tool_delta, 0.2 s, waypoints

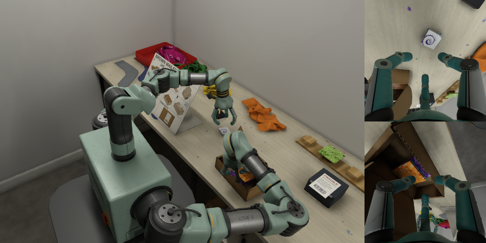R 245 882 775, 16 93 33, -87 -2 49, 46, tips 0 -31 146, 27 15 147, -27 15 147. L 245 872 1085, 20 98 -5, 24 0 97, 61, tips 0 38 146, 33 -19 147, -33 -19 147. Base. Camera 984, 2 63 77, 100 -3 0

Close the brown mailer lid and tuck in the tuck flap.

R476484513500499500501t500500500i500500500m500500500 L500500500t500500501i499500500m499500500 B500500500
